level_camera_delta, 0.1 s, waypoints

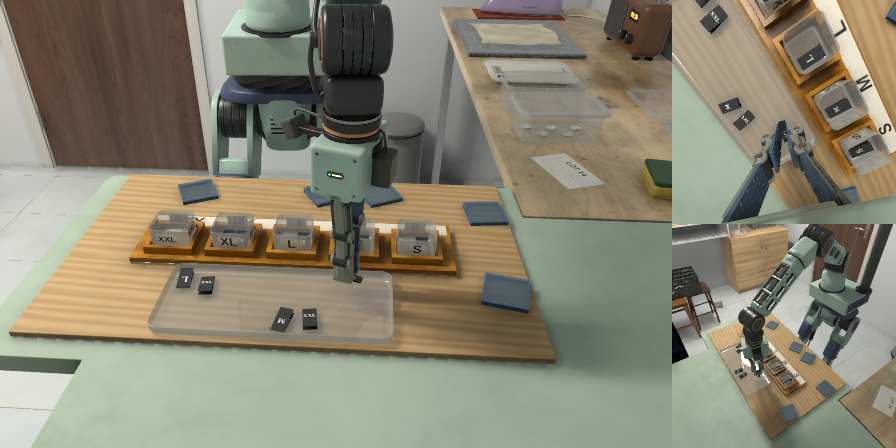R 14 431 547, -2 100 0, 36 1 93, 11. Base. Camera 492, 0 56 83, 100 0 0

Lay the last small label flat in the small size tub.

R550456537493574521496 B500500500
